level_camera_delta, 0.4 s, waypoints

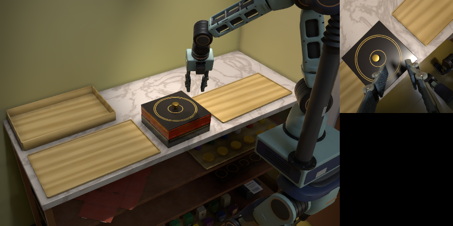R 108 773 1285, -2 94 34, 100 0 7, 44. Base. Camera 1830, 0 58 82, 100 -1 0

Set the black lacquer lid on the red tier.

done
